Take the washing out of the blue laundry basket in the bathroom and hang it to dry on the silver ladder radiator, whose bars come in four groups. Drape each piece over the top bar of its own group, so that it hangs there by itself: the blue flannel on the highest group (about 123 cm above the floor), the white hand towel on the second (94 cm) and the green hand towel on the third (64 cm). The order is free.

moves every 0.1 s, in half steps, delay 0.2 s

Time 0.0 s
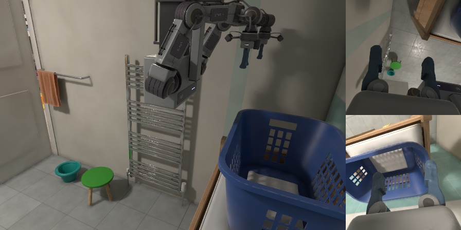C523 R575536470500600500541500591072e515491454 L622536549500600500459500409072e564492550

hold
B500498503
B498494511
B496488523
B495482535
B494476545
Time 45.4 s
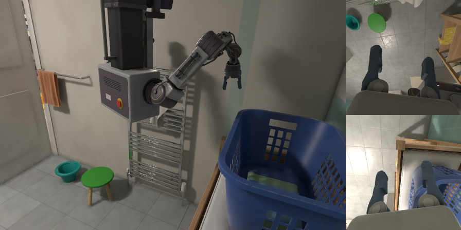C523 R582570505514598512599487491061e538515454 L462551619500600500564500423072e436508567

B501438451
B501443454
B501448458
B500453462
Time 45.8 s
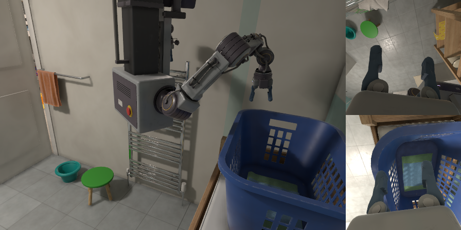C523 R600570462515598509596487475061e549515419 L499551593500600500551500414072e466508547

B501460467
B501467473
B501474479
B501481485
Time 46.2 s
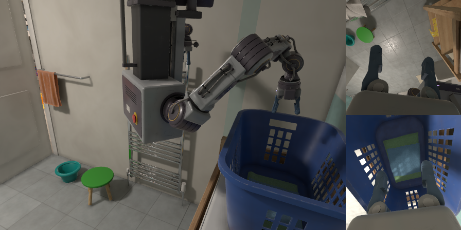C523 R609570429516598507593487464061e553515392 L524551571500600500541500409072e485508529

B501489491
hold
hold
R500512498
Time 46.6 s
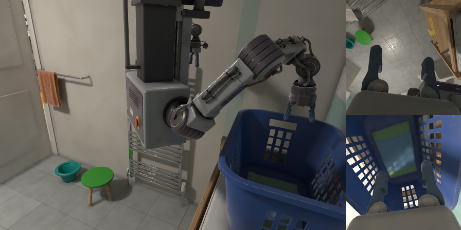C523 R612570415517598507591487460061e554515381 L534551562500600500536500407072e493508521

R501526494500500502500
R502552488499500504500
R500576484497500506500
R501600478497500508500
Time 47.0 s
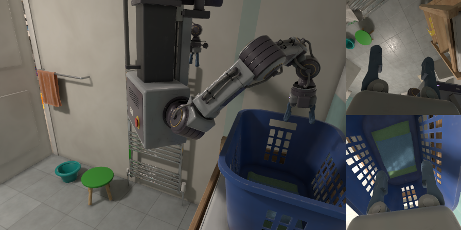C523 R612571415517598506591487460061e554516381 L534551562500600500536500407072e493508521

R501614474497502508500
R501620474497502508500
R501620474497500508500
R501620474497500510500
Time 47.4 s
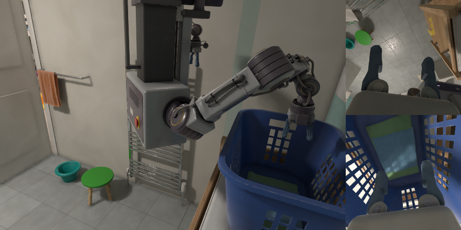C523 R612588412512599505591491460061e559522376 L534551562500600500536500407072e493508521

R502622472497500510500
R502622472497502508500
R502620472497502508500
R501612474497500508500
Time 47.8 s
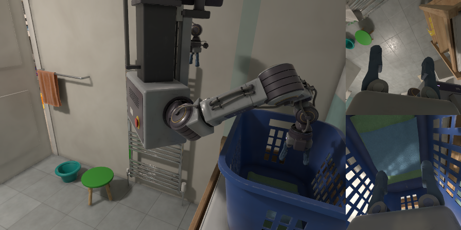C523 R612610407506600502591495460061e566531374 L534551562500600500536500407072e493508521

R503600478497500506500
R502576482497500504500
R502552488
R501526494
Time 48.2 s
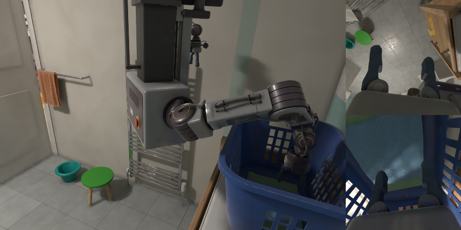C523 R613628403502600501591499459061e572541375 L534551562500600500536500407072e493508521

hold
hold
hold
hold
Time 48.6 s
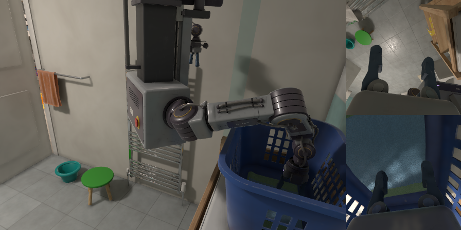C523 R613637401500600500591500459061e574545376 L534551562500600500536500407072e493508521

hold
R502500498
hold
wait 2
R498510500
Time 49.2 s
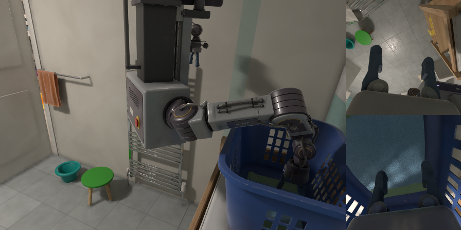C523 R613637401500600500591499459061e574545376 L534551562500600500536500407072e493508521

R498524498
R496542497
R496554497
R496550499
R498538500
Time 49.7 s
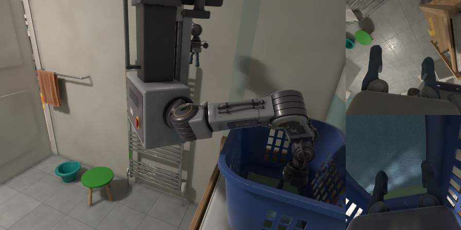C523 R613639401500600500591500459061e575547376 L534551562500600500536500407072e493508521

R500528500
R500524500
R500522500
R500518500
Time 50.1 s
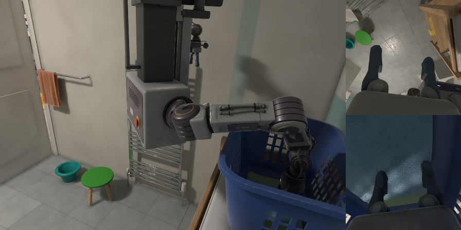C523 R613648401500600500591500459061e576551377 L534551562500600500536500407072e493508521

R500512500
hold
hold
R500500500
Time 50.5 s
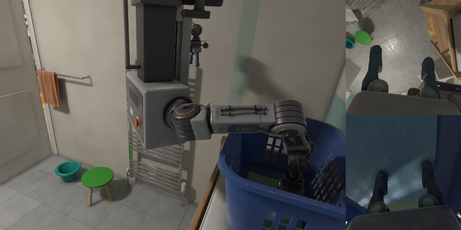C523 R612651401500600500591500459061e577554378 L534551562500600500536500407072e493508521

R500498500500500502490
R500498500500500502490
R500498502500500500490
R500500500500500500490
R500500500502500500490
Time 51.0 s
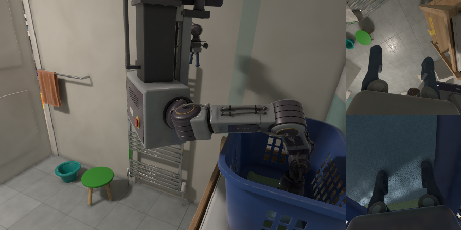C523 R613651401500600500591500459057e577553378 L534551562500600500536500407072e493508521

R500500500502500500490
R498500500500500500490
R498502502500500500490
R500502500500500500490
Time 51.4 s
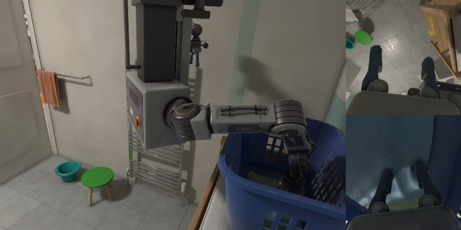C523 R613651401500600500591500459039e577553378 L534551562500600500536500407072e493508521

R500502500500500500490
hold
R498500500500500500497
hold
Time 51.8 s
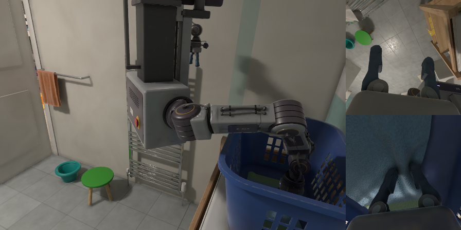C523 R613651401500600500591500459020e577553378 L534551562500600500536500407072e493508521

R500500500
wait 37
R500498500
R500496500
R500496500
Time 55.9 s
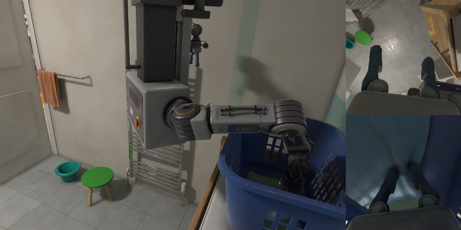C523 R612651401500600500591500459019e577553378 L534551562500600500536500407072e493508521

R500496500500500500481
R500496500
R500494500
hold
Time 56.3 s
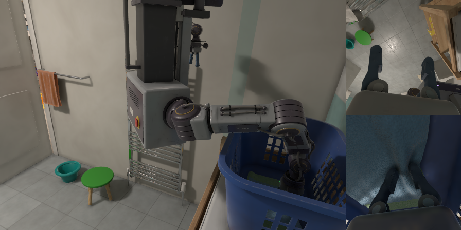C523 R612650401500600500591500459018e577553378 L534551562500600500536500407072e493508521

hold
R500498500
hold
hold
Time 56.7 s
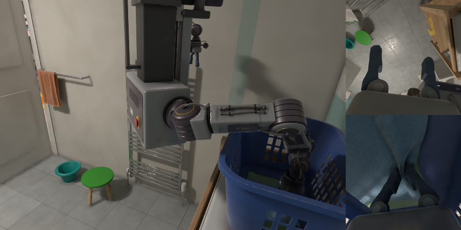C523 R612649401500600500591500459003e577552378 L534551562500600500536500407072e493508521

hold
hold
hold
R498492502
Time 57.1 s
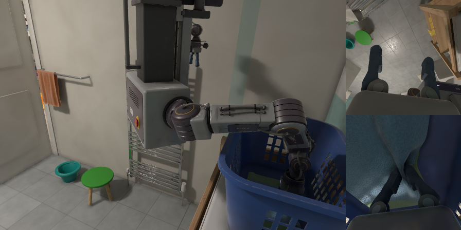C523 R612649401500600500591500459002e577552378 L534551562500600500536500407072e493508521

R498484502
R494468503
R492458503
R494460503
R494470501500500502500
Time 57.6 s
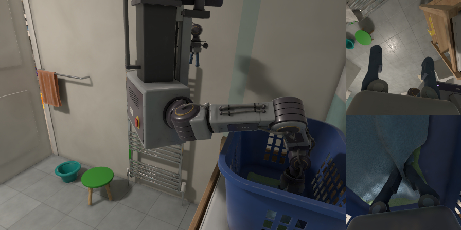C523 R612647401500600500591500459002e576551377 L534551562500600500536500407072e493508521

R498484502
R498492502
hold
hold
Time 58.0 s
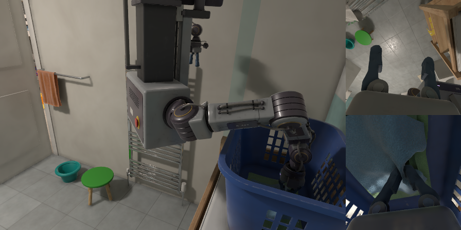C523 R611641401500600500591500459002e574547375 L534551562500600500536500407072e493508521

hold
R500492500
R498482502
R496464501
R494452503
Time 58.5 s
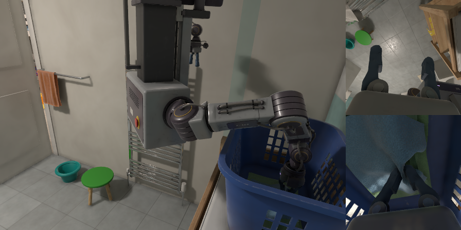C523 R611640401500600500591500459002e574546375 L534551562500600500536500407072e493508521

R494454503
R496464503
R498480502
hold
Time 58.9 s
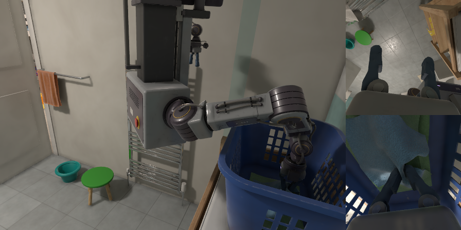C523 R610633402500600500591500459002e572542374 L534551562500600500536500407072e493508521

hold
hold
R502512498
R504526497
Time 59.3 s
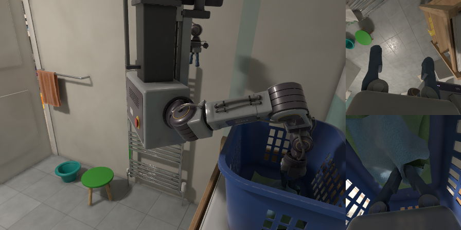C523 R610630402500600500591500459002e571541374 L534551562500600500536500407072e493508521

R509546495
R511560495
R513564494
R511560493
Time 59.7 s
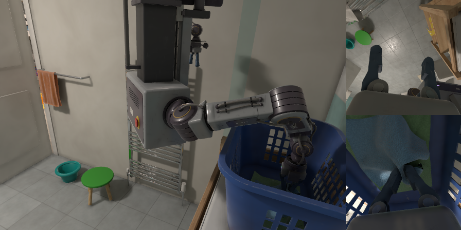C523 R611636402499600500591501459002e573543375 L534551562500600500536500407072e493508521

R509552495
R507544495
R506534497
R506528497500500498540
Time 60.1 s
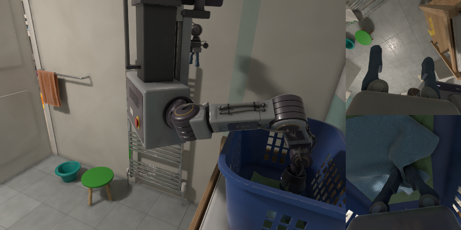C523 R612646401499600500591501459002e576550377 L534551562500600500536500407072e493508521

R504518499500500500540
R502510500500500500540
R500502500500500500540
R500500500500500500534
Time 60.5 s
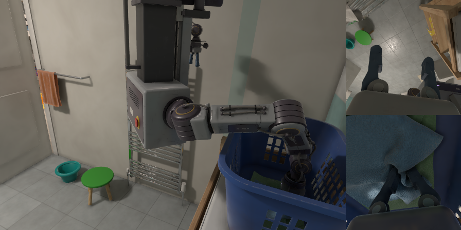C523 R613651400500600500591500459012e577553378 L534551562500600500536500407072e493508521

hold
hold
hold
R500498500
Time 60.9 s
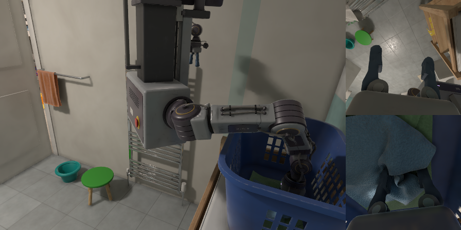C523 R613651400499600500591500459043e577554379 L534551562500600500536500407072e493508521

R500490500
R500480500
R497462504
R493448509
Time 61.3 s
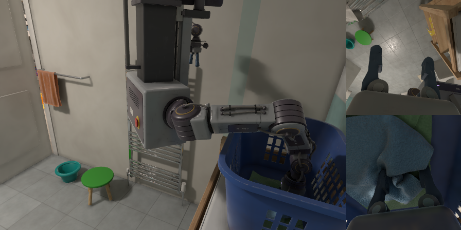C523 R613650400499600500591500459050e577553379 L534551562500600500536500407072e493508521

R483438522
R475436535500500500500
R468438544
R468444544
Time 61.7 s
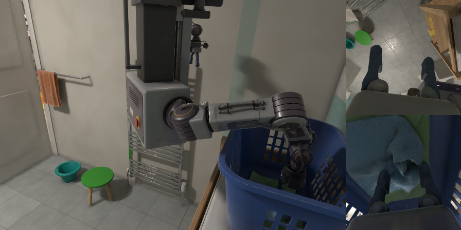C523 R612641402500600500591500459051e575548377 L534551562500600500536500407072e493508521

R473458535
R483472524
R490486511
hold
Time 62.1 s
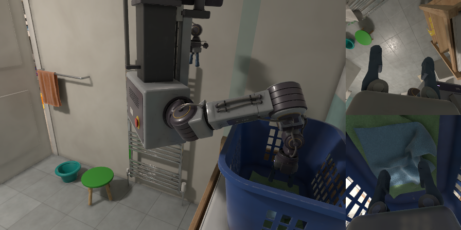C523 R607632409500600500591500459051e573541377 L534551562500600500536500407072e493508521

R500498502
hold
R500500500
R500500500500502500495
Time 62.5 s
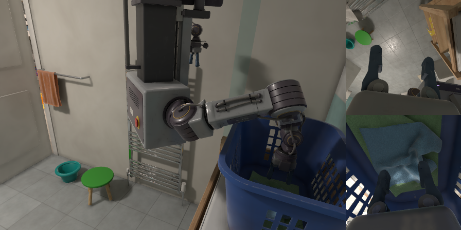C523 R606630410500600500591500459051e572540377 L534551562500600500536500407072e493508521

R499502506500510500500
R498506514500520500500
R495510522500530500500
R494512527500538500500
R494514529500544500500
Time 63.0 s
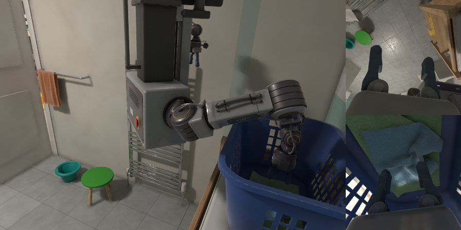C523 R606631411500600500589500454046e573540378 L534551562500600500536500407072e493508521

R494514531500546500500
R494514531500546500500
R494512531500546500500
R494512531500544500500
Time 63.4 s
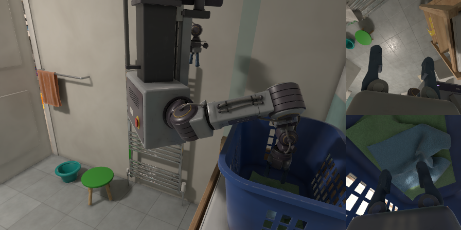C523 R605633416500600500577500436046e575543381 L534551562500600500536500407072e493508521

R494512531500546500500
R494514529500546500500
R494514531500544498500
R494512527500538498500
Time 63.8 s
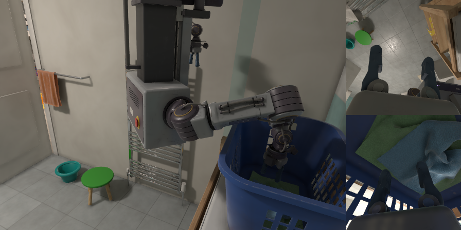C523 R603635422499600500553500415046e576545385 L534551562500600500536500407072e493508521

R495510522500532500500
R498506512500520500500
hold
hold
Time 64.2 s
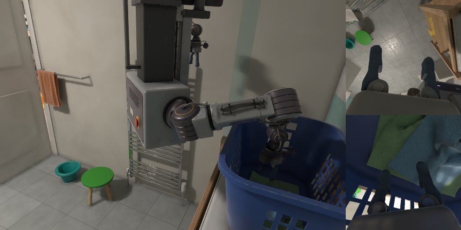C523 R602637427500600500531500405046e578548388 L534551562500600500536500407072e493508521

R500500500
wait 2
R494508497
R491518493500502500500
R484534486500504500500
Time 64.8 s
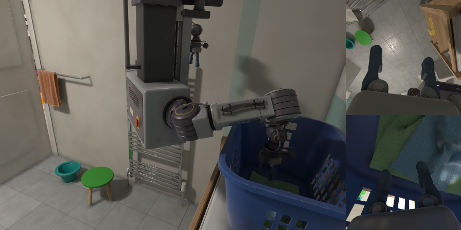C523 R602638428500600500527500404046e578548388 L534551562500600500536500407072e493508521

R480544483500506500500
R482544485
R487534490
R495526495502502500500
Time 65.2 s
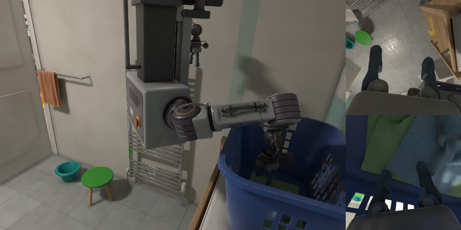C523 R600644425500600500525500403046e578551387 L534551562500600500536500407072e493508521

R498522500
R498522500
R500518500
R500512500
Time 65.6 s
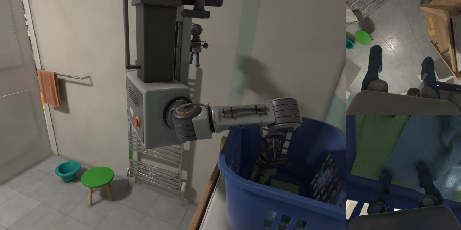C523 R598649424500600500524500403046e579554386 L534551562500600500536500407072e493508521

hold
R501502496
R501500492500500500490
R504500488
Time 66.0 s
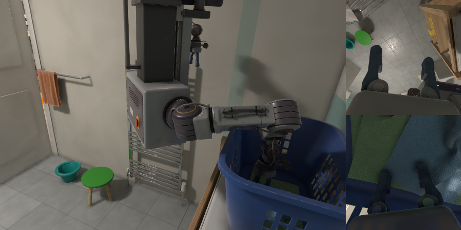C523 R598651424500600500524500403046e579555387 L534551562500600500536500407072e493508521

R504500488498500500490
R504500488498500500490
R501500490500500500490
R501500492
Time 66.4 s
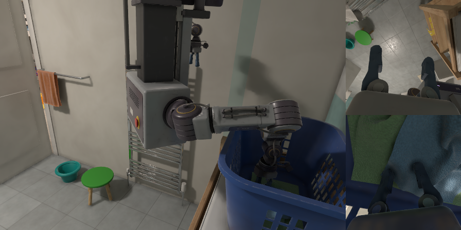C523 R599651423500600500524500403034e579555386 L534551562500600500536500407072e493508521

hold
hold
R500500500500500500490
R500500500500500500490
